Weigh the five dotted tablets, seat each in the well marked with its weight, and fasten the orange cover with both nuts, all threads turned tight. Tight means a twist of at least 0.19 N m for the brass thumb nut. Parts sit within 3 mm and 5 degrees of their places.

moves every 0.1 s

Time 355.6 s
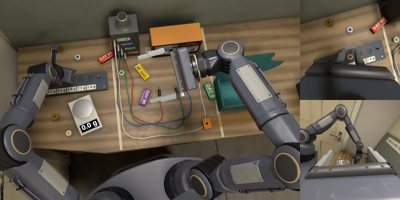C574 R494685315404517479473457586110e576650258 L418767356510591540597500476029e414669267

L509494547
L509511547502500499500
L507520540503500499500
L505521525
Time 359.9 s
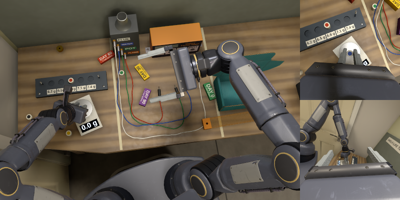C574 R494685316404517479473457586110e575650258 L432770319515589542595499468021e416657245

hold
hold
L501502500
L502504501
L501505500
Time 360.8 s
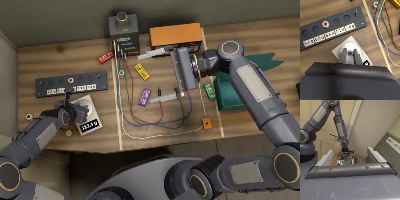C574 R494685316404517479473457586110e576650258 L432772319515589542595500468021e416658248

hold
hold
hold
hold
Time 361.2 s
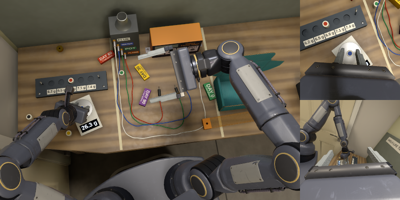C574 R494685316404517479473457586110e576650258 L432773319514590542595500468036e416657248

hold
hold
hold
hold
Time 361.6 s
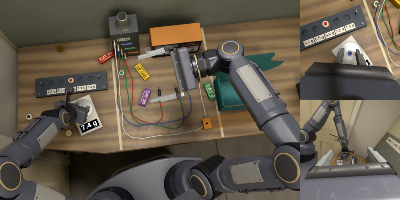C574 R494685316404517479473457586110e576650258 L432772319514590542595500468036e416657248

hold
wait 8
L500499499500500500482
hold
hold
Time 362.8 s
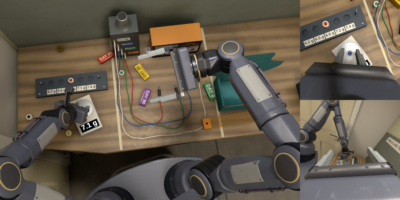C574 R494685316404517479473457586110e576650258 L432772319514590542595500468036e416657248

hold
hold
hold
L501496499
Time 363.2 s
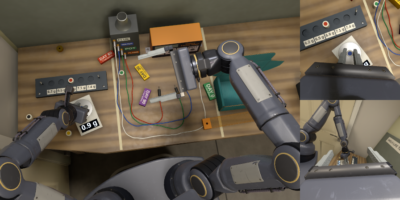C574 R494685316404517479473457586110e576650258 L432772319514590542595500468020e416657248

L501490499
L500485504501503500500
L498484515501507499500e494502498
L496487527500512499500e489509509
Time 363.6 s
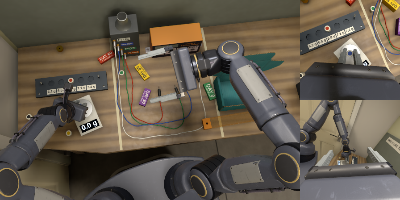C574 R494685315404517479473457586110e576650258 L432767322516589542593500464020e415657245

L495492538500516500500e484517521
L495497544500518500500e481524528
L495500545500518500500e482528533
L495505542500518500500
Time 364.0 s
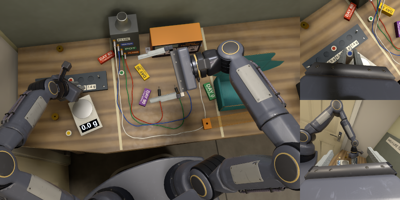C574 R494685316404517479473457587110e576650258 L430766338525589537583499445020e408666257

L496513532501514500500
L497519522501510500500
L499518510
L500514503
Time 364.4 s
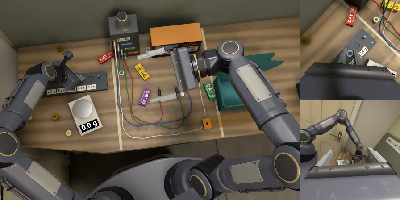C574 R494685316404517479473457587110e576650258 L428772350532589532571499430020e404676267

L500508500
L500503499
hold
hold
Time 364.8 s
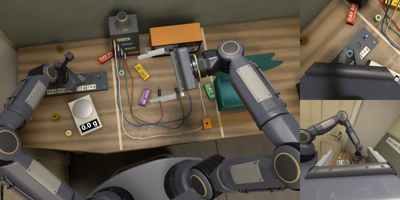C574 R494685316404517479473457586110e576650258 L428775350532589532571500430020e404677268

L500502499
L500505499
L499507498
L500505499
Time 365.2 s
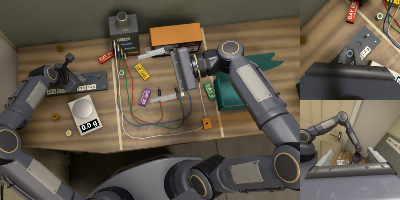C574 R494685316404517479473457586110e576650258 L428777350532589532572500430020e404678268

L500503499
L500500499500500500509
hold
hold
hold
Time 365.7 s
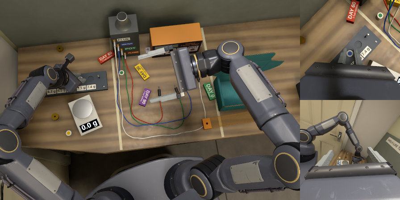C574 R494685316404517479473457586110e576650258 L428777350532589532571499430025e403679268

hold
hold
L500499500
L500493500
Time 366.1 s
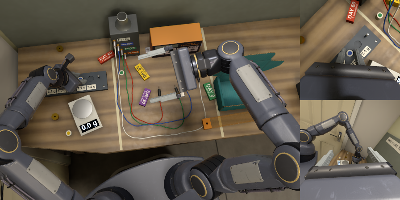C574 R494685316404517479473457586110e576650258 L428777350532589532572499430029e404679268

L501485500500501500500
L505476501501503499500
L509472502501507499500
L514478503501512498500
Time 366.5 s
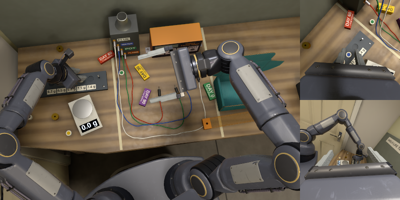C574 R494685315404517479473457586110e576650258 L431768351535589530566499425029e405676266

L518487504501517496500
L522494504501519495500
L524496505502519495500e495519513
L525496505502519496500e497520516
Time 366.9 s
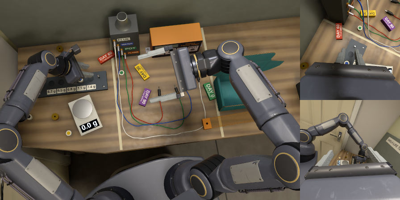C574 R494685316404517479473457587110e576650258 L440765354548585521543497410029e403681270

L524497505501519496500
L523499505501520496500
L522500505502520495500
L520501504502519495500
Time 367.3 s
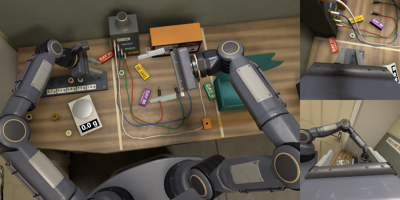C574 R494685316404517479473457586110e576650258 L448765356556582509519497402029e404689278

L519501504501519496500
L518503504501519496500
L516507503502518496500
L517517502502514497500
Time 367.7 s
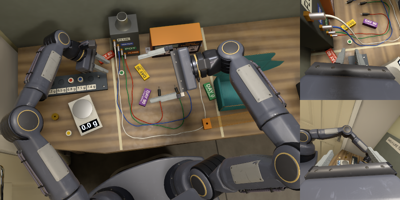C574 R494685316404517479473457587110e576650258 L456767358561579494492499400029e409699287

L518524502501509498500
L513525501
L508520500
L503512499
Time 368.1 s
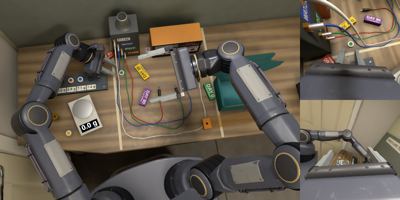C574 R494685316404517479473457586110e576650258 L462777359562578489483500401029e412706291

L501506498
hold
L500500499
hold
hold
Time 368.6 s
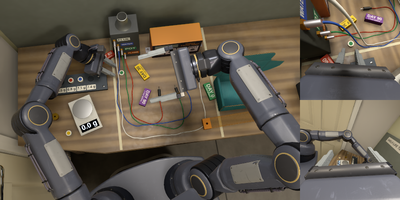C574 R494685316404517479473457586110e576650258 L462778359562578490484500401029e412707292

L505500498
L510501497
L514502496
L515502496
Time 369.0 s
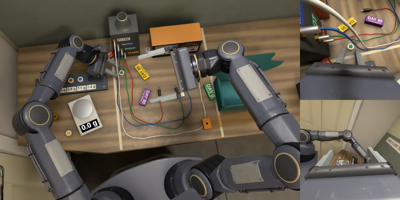C574 R494685316404517479473457586110e576650258 L465779358562578490484500401029e413706292

L513502496
L509501497
L505500498
hold
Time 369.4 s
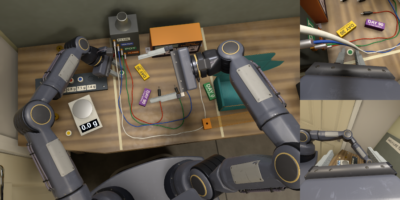C574 R494685316404517479473457586110e576650258 L469780357562578490484500401029e414706292

hold
L499499499500500500489
hold
hold
hold
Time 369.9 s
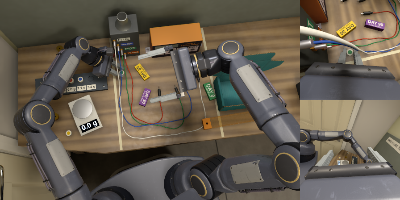C574 R494685316404517479473457586110e576650258 L469780357562578490484500401021e414706292

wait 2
L499499499
L494498500
L487494502e494505499
L480483503e493500497
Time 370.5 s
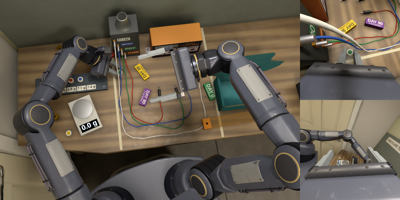C574 R494685316404517479473457586110e576650258 L467779358562578490484500401021e413706292

L477472502
L482465496500497500500
L489464490500493500500
L490472484500488500500
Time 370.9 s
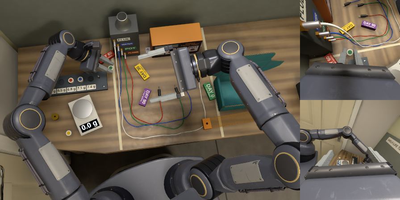C574 R494685316404517479473457586110e576650258 L459766357562578493489500401021e409699287

L488483480500483500500
L485491477500481499500
L483494475500481499500
L482496474500481500500
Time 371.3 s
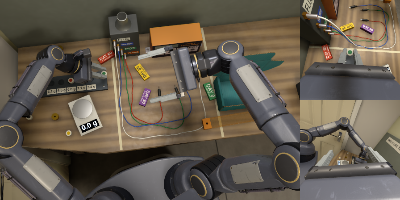C574 R494685316404517479473457586110e576650258 L454761349563577507511500401021e400686272

L483497473500481500500
L484498474500481500500
L483499475499481500500
L483500476499481500500
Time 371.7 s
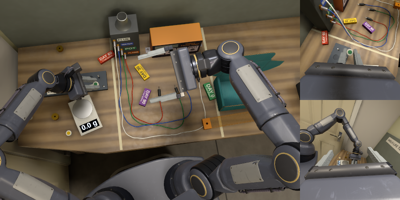C574 R494685316404517479473457586110e576650258 L447760338558577525539500408021e397675256

L483502477500481500500
L483503475500481500500e499485468
L482505474500481500500
L483507475500481500500
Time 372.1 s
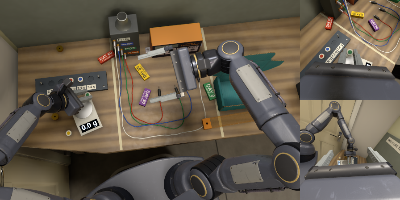C574 R494685316404517479473457586110e576650258 L439762327548577541566500425021e397668242

L484510478500481500500
L488512483500482500500
L490514487500483500500
L494511492500488501500
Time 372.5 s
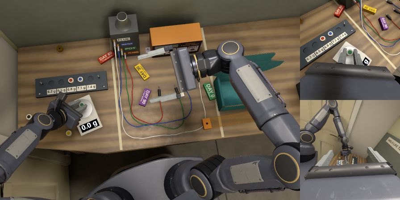C574 R494685316404517479473457586110e575650258 L433767319535577553583500445021e398665236

L496509495500492501500
L499505497500495500500
L500503498
hold
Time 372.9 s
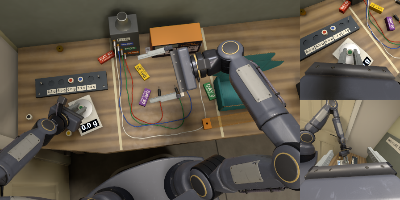C574 R494685316404517479473457586110e575650258 L432769318530578555588500452021e398665236

hold
L500499500
hold
hold
hold
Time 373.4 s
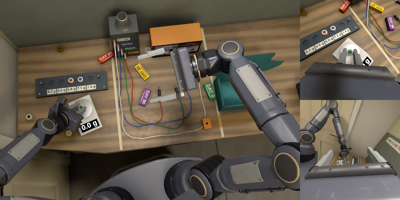C574 R494685316404517479473457586110e576650258 L432770318530578555588500452021e398666236

L501502499
L501504498
L500505498
L500504499
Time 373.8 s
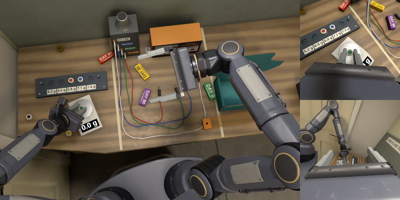C574 R494685316404517479473457586110e576650258 L432771318530578555588500452021e397667237

hold
L501501500500500500515
hold
L500500499
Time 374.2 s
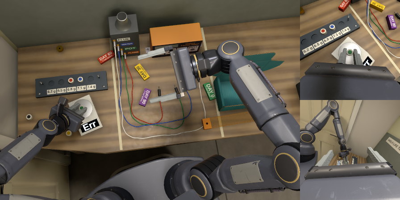C574 R494685315404517479473457586110e576650258 L432772318530578555588500452021e396667238

hold
hold
hold
hold
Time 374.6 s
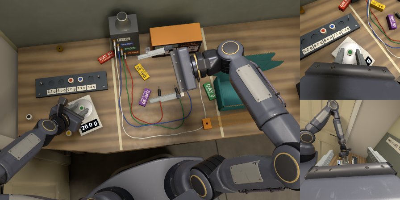C574 R494685316404517479473457586110e575650258 L432772318530578555588500452036e396667238

L501499499498500501500
L501499499496500502500
L501499500493500504500
L501500500490500506500
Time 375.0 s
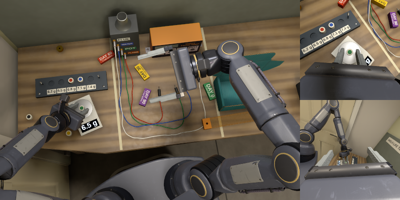C574 R494685316404517479473457586110e576650258 L432772318528581551588499452036e402664241

L501499501487500508500
L501500501486500508500
L501500500487500508500
L500501500488500507500
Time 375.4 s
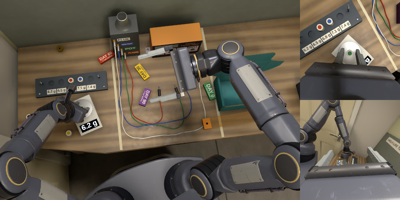C574 R494685316404517479473457586110e576650258 L433772319519592534588500452036e419657250

L500501500491500505500
L500501499495500503500
L500500499498500502500
L500499499499500501500
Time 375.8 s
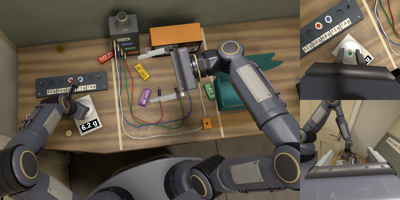C574 R494685316404517479473457586110e576650258 L432773319514596525588500452036e425656254

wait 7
L500500499500500500482
hold
hold
hold
